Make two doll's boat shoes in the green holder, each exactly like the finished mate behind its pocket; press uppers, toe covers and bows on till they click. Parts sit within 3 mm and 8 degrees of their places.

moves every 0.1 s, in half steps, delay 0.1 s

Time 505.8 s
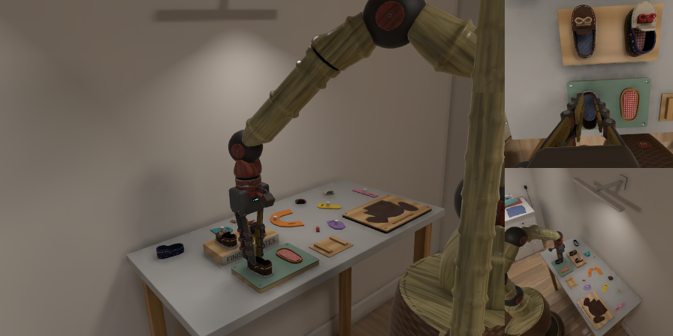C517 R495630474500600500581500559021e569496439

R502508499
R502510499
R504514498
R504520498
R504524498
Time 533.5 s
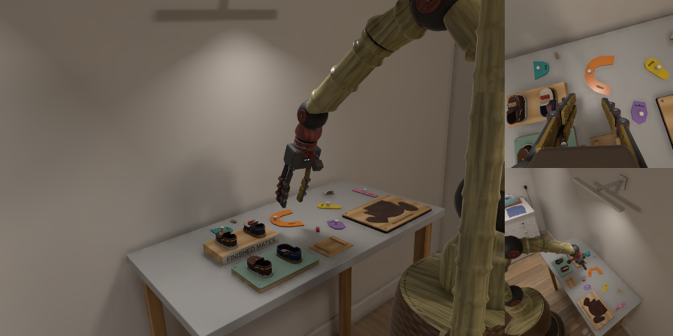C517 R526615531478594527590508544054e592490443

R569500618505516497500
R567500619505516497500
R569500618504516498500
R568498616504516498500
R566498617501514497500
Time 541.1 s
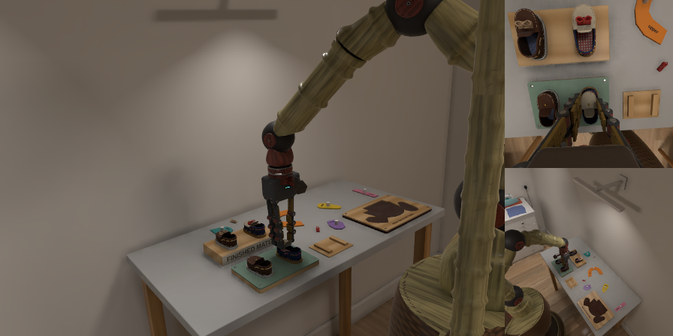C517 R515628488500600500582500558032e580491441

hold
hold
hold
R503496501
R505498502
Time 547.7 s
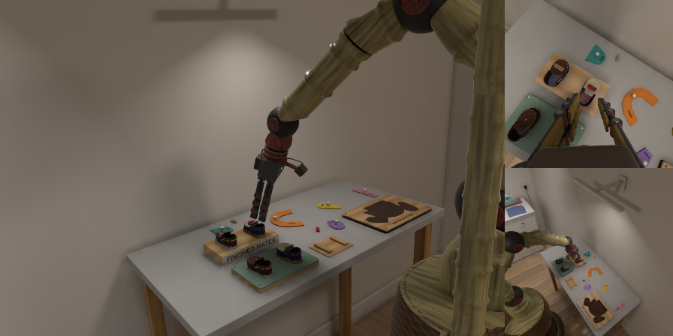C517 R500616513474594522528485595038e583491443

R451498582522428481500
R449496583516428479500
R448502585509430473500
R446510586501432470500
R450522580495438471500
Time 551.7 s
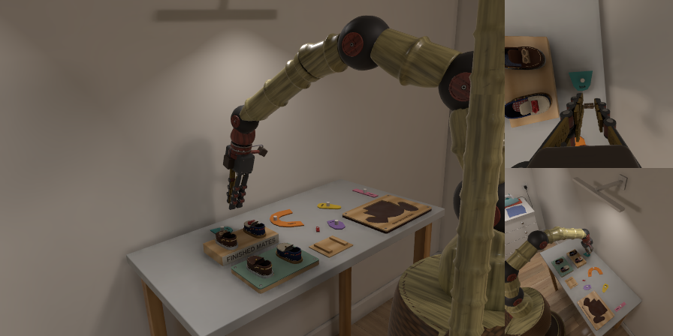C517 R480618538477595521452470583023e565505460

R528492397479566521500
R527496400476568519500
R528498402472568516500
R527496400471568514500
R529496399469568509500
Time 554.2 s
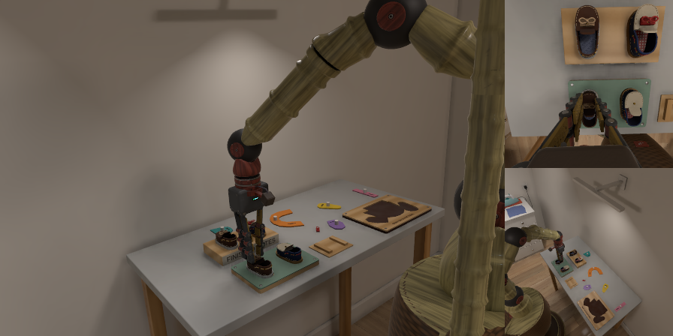C517 R495629474501600500579500561025e570496438

hold
R504498500500500500510
R504498500500500500509
hold
hold
hold
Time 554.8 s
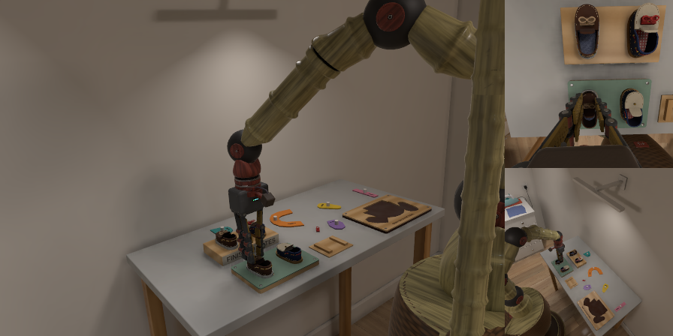C517 R495630474501600500579499561026e569496438

R502498499
hold
hold
hold
R502488499
R502482499
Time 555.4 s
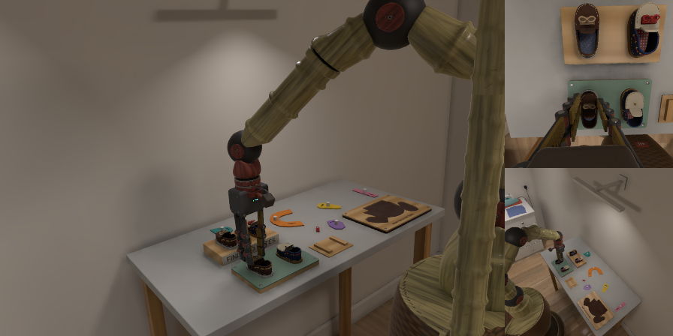C517 R495630474501600500579499561035e569496438

R503480501501502502500
R503486501
R501492502
R500496500500502500500
hold
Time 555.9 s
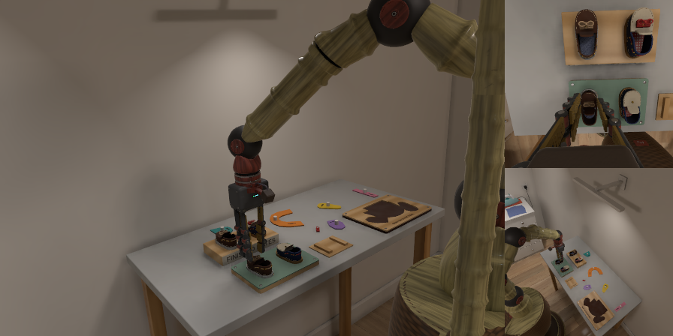C517 R495627474500600500580500561035e571495438

R502496499500500500478
hold
hold
hold
hold
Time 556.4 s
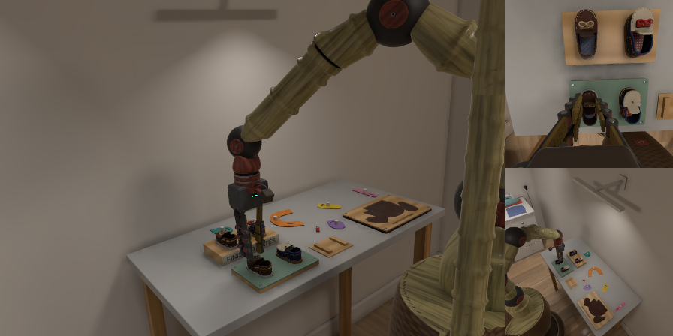C517 R494627474500600500580500560024e570495438

hold
hold
R503502501
R504506500
R504510500
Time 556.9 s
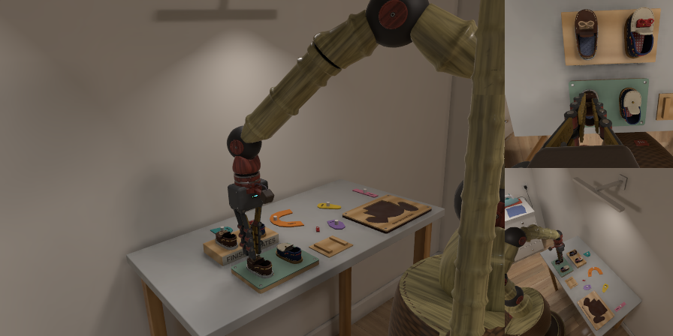C517 R494628474500600500580500560013e570495438

R502512499
R502518499
R504522498
R504526498
R504530498
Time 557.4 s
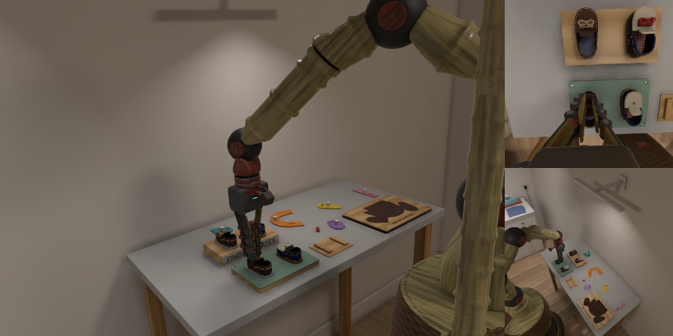C517 R494628474500600500580500560013e569496439

hold
hold
R504512500
R507492501501500502525
R516470510504498507500
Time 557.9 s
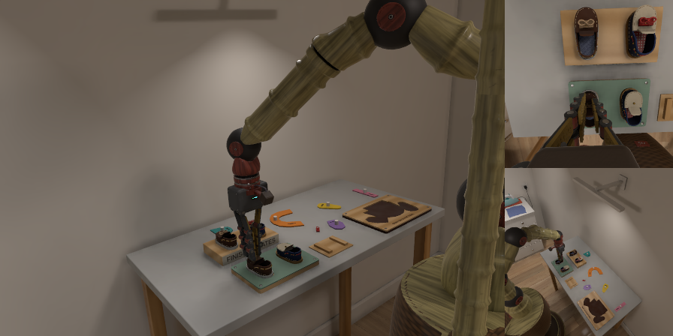C517 R494628474501600500580500560013e569497439

R530450525510492515500
R559446549519482526500
R582462572527472533500
R594482588533464526500
R593492595533460513500
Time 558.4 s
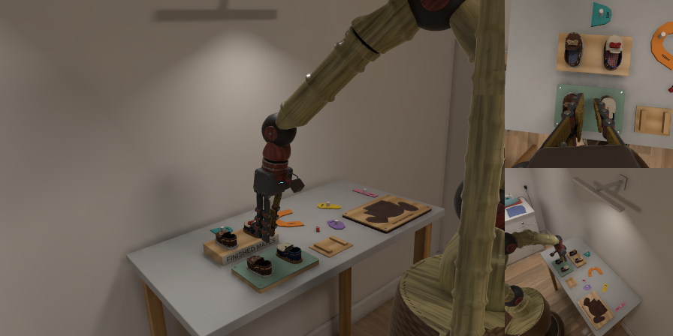C517 R507620486481597512570505572023e587490433

R588498599528456498500
R587500602519454484500
R588500604507454474500
R586504603498456468500
R579518597489462468500
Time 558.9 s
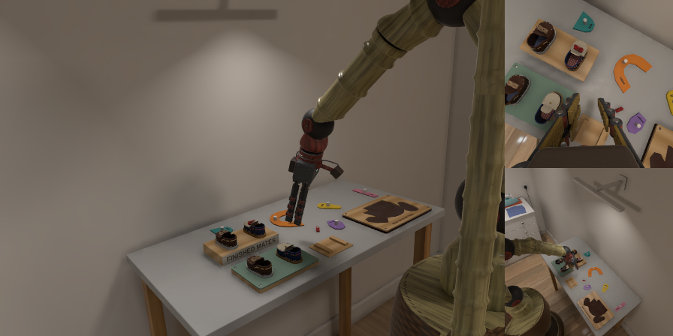C517 R528620511481596519536489593038e596489434

R569534587481468469500
R552548566479476475500
R536552547481482483500
R520546523488490490500
R509534509496496495500
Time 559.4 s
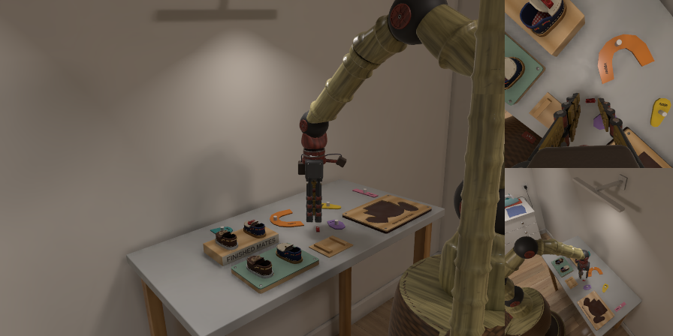C517 R542630529498600500512500599038e587495457

R504518500
hold
R502498499502500499500
hold
hold
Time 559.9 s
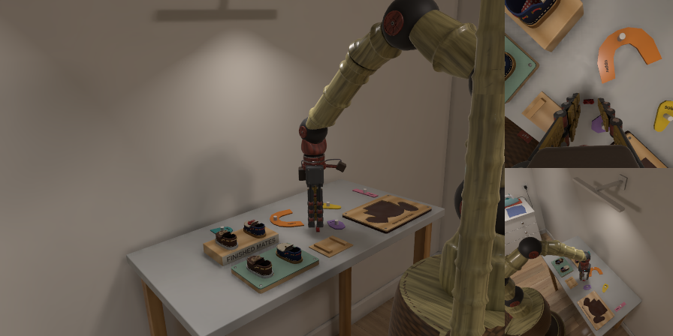C517 R542634530500600500511500599038e585498461

R502506499500498500500
R501514497
R503520496500498500500
R502520499500498500494
R504514498
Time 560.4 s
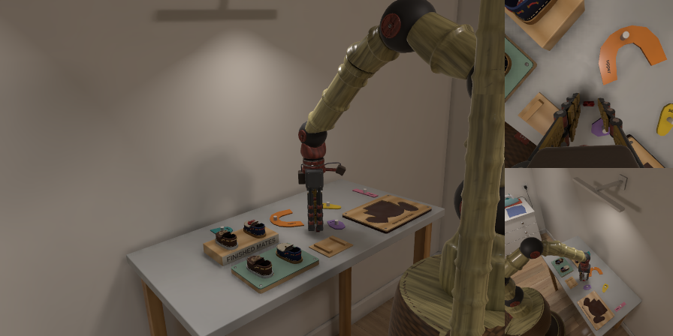C517 R542637529500600500510500600038e584499462

R502508499
hold
hold
R502496499501500502489
Re492494515
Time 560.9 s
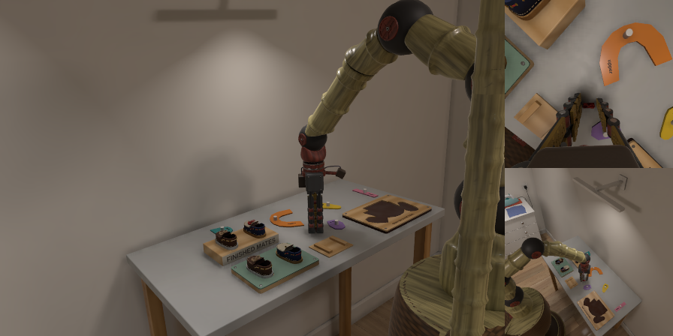C517 R542639529500600500509500600031e583500463

hold
hold
hold
hold
hold
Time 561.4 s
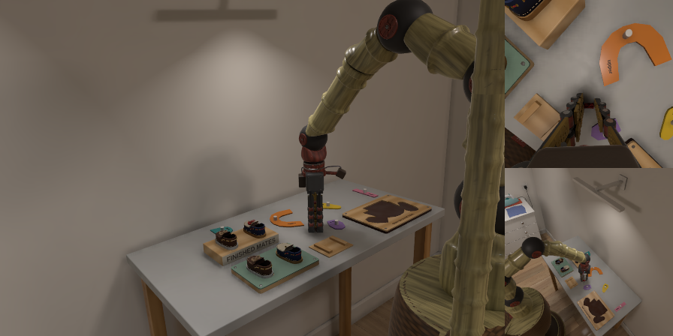C517 R542639529500600500509500600022e583499463

R502478499
R500458496501502502500
R490430480511514508500
R478420455519528515500
R460426426525544524500
R447448406521556530500
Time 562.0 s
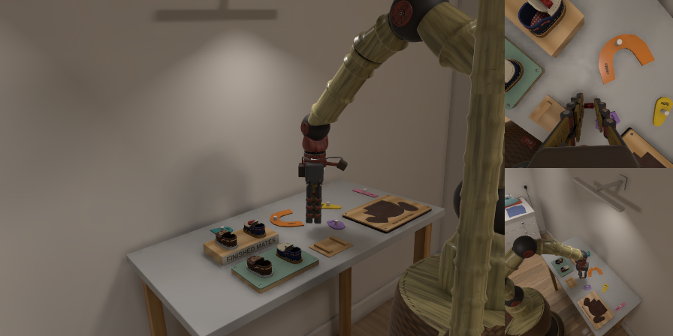C517 R540628526495600507519494598022e589492452

R438472399504562522500
R433488404486562513500
R433502413472558498500
R436508420468550489500
R443508430472538485500
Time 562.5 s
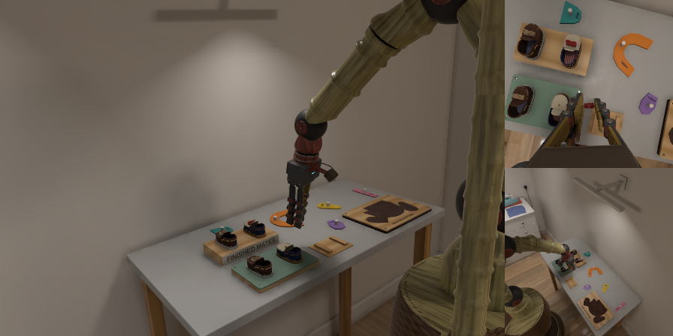C517 R525621501488598514565497576022e592487436

R458514441479528484500
R474518461486516489500
R489524483
R500516496498502501500
hold
